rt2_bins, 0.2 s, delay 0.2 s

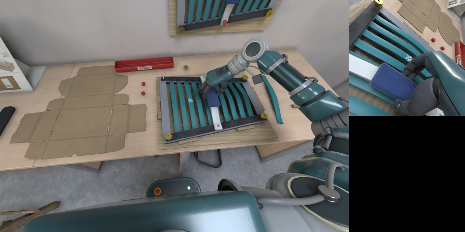R 479 -213 66, 0 0 -100, -1 100 0, 45, tips 15 15 124, 24 74 125, 6 74 125, -9 41 57, -21 40 52. Base. Head -6 60. Camera 119 -11 535, 49 -5 -87, -10 -100 0

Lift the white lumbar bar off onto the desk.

0 128 128 135 128 128 128 176 128 128 128 128 128 128 128 128 128 128 128 128 128 129 127 128 128 128 128 128
